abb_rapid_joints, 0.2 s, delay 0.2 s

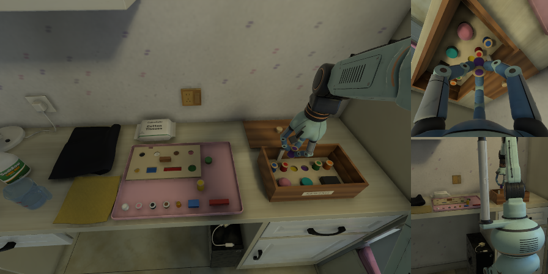R joints 14 11 101 5 55 -27, 447 -105 147, 6 1 -100, 98 18 6, 21, tips 0 -19 146, 15 8 146, -16 9 146. Torso joints 208. Base. Head -3 46. Camera 57 206 617, 70 -3 -72, -5 -100 0
MoveAbsJ [14.2,10.8,101.1,5.0,55.0,-26.9], vmax, fine, tool0;
g_MoveTo 20.6;
Set_thumb [0.0,-19.0,145.8];
Set_index [15.5,8.4,146.2];
Set_middle [-15.9,9.1,146.3];
Set_torso [207.7];
Set_base [0.0,0.0,0.0];
Set_head [-2.8,45.7];

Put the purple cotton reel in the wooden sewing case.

MoveAbsJ [23.0,18.8,97.3,7.2,51.5,-37.1], vmax, fine, tool0;
g_MoveTo 5.7;
Set_thumb [0.0,-10.8,141.7];
Set_index [4.3,3.2,140.6];
Set_middle [-4.4,2.8,140.5];
Set_base [0.0,0.1,0.0];
